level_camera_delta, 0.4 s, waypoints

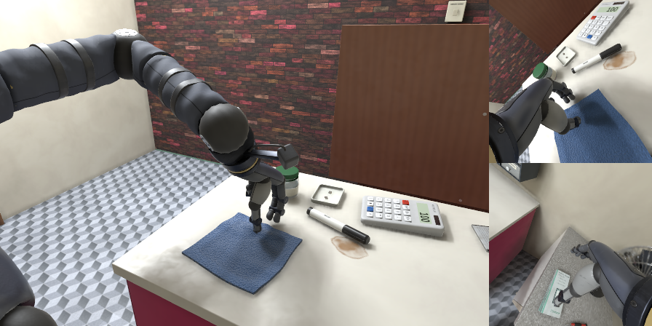R -78 136 50, 0 100 0, 86 0 -51, 96, tips 15 -12 123, 21 106 124, 4 106 125, -13 107 122, -28 104 102. L 32 358 529, -5 100 -7, -61 -9 -79, 38, tips 15 -20 124, 23 -73 125, 6 -74 125, -10 -40 65, -21 -39 59. Camera 376, -1 41 91, 100 2 0

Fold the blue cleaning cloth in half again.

R500500500 L492457489503500498498t500500500i500500500m500501500r500500501l500500500
